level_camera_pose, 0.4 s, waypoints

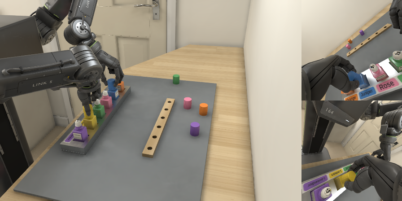R -198 403 647, 0 100 -1, -25 1 97, 21, tips 12 22 104, 20 56 105, 6 57 105, -8 34 55, -18 33 50. L -151 402 819, -1 100 0, -100 -1 6, 20, tips 13 -23 104, 21 -54 106, 5 -56 105, -8 -34 53, -18 -33 48. Base. Camera 499, -1 51 86, 100 3 0
R450601412500600499475501597021t500500500i500500500m500500500r500500500l500500500 L462601455499600500400499506020t500500500i500500500m500500500r500500500l500500500 B500500500

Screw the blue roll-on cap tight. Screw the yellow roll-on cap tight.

R450601412500600499568501573005t503522492i498488496m499489496r500500497l501500497 L462601455500600501451499587004t501478493i498513496m500510496r499500497l500500498
